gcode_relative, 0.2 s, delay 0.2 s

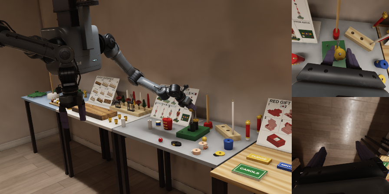R 349 -416 1160, 0 0 -100, 0 100 0, 94. L 524 492 979, 30 64 -71, 90 -43 0, 37. Base. Camera 1230 -1268 1532, -50 83 -23, 86 50 -7

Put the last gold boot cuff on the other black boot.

T2 G91 G1 X0.1 Y0.3 Z-29.1 A0.0 B0.0 C0.0 S26.6
